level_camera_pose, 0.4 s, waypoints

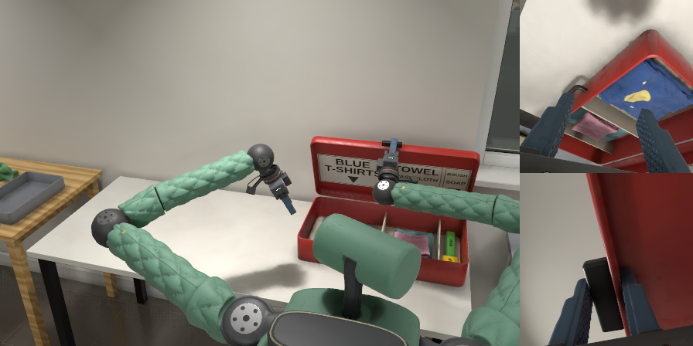R 454 731 1670, 28 -45 85, 14 90 42, 27. L 78 866 1496, 45 89 5, -16 2 99, 59. Base. Camera 1146, -1 44 90, 100 3 0
R613683668528455585514590542027 L520717624545589505484502599059 B500500500

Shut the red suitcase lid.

R613682668528456585514590542022
